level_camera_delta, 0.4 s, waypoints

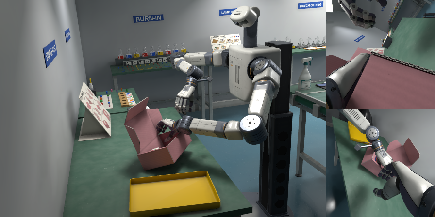R 92 567 1661, -6 99 -9, -58 -11 -81, 40, tips 15 19 125, 21 75 125, 4 74 125, -13 75 122, -27 77 109. L -40 662 1569, -55 78 30, 19 47 -86, 51, tips 15 -14 124, 21 -79 125, 4 -81 126, -12 -80 121, -27 -82 109. Base. Camera 1544, -2 31 95, 100 7 0

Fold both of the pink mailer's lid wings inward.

R500500500t500500499i500500500m500500500r500501500l500500500 L522495490501500500500t500499500i500500500m499501500r500500500l500500500
